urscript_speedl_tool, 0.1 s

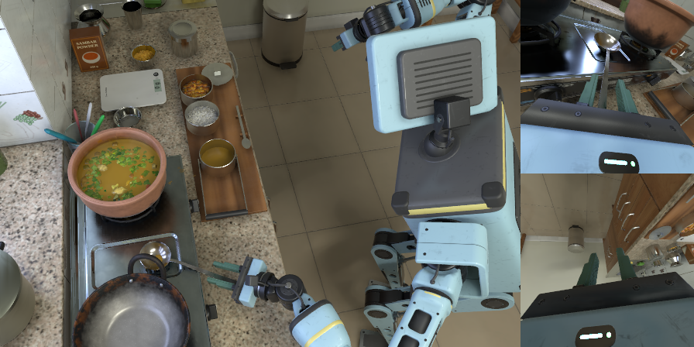R 284 1104 1259, -34 82 46, -81 0 -59, 33. L -79 1238 545, -91 25 34, 32 -12 94, 33. Base. Camera 2157, 2 82 57, 100 -3 0

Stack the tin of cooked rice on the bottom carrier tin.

speedl(in_tool([0.000, 0.000, 0.000, 0.00, 0.00, 0.00]), a=5) # right
rq_move(178) # right
speedl(in_tool([0.093, 0.020, -0.088, 0.03, -0.08, -0.32]), a=5) # left
rq_move(163) # left
set_base([0.000, 0.000, 0.00])
